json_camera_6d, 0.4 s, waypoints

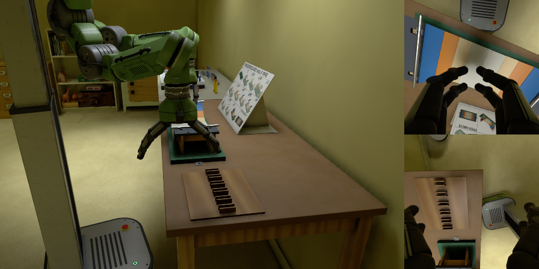R -58 50 728, 0 93 36, -99 6 -15, 126, tips 19 -96 131, 18 96 132, -18 96 133, -18 -96 132. L -61 -125 1168, -1 94 35, -47 -31 82, 14, tips 19 15 147, 18 -14 147, -18 -15 147, -18 14 146. Base. Camera 1259, 0 -93 -37
{"right": {"position": [-0.058, 0.050, 0.728], "rotation": [0.159, 0.352, -0.922, -0.987, 0.061, -0.147], "gripper": 0.126, "thumb": [0.019, -0.096, 0.131], "index": [0.018, 0.096, 0.132], "middle": [-0.018, 0.096, 0.133], "ring": [-0.018, -0.096, 0.132]}, "left": {"position": [-0.061, -0.125, 1.168], "rotation": [-0.881, 0.155, -0.447, -0.473, -0.314, 0.823], "gripper": 0.014, "thumb": [0.019, 0.015, 0.147], "index": [0.018, -0.014, 0.147], "middle": [-0.018, -0.015, 0.147], "ring": [-0.018, 0.014, 0.146]}, "base": [0.000, 0.000, 0.000]}

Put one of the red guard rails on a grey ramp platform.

{"right": {"position": [-0.058, 0.050, 0.728], "rotation": [0.159, 0.351, -0.923, -0.987, 0.061, -0.146], "gripper": 0.126, "thumb": [0.019, -0.095, 0.132], "index": [0.018, 0.096, 0.133], "middle": [-0.018, 0.096, 0.133], "ring": [-0.018, -0.096, 0.132]}, "left": {"position": [-0.099, -0.184, 1.298], "rotation": [-0.648, 0.222, -0.729, -0.760, -0.249, 0.600], "gripper": 0.014, "thumb": [0.019, 0.016, 0.147], "index": [0.018, -0.015, 0.146], "middle": [-0.018, -0.016, 0.146], "ring": [-0.018, 0.015, 0.146]}, "base": [0.000, 0.000, 0.000]}
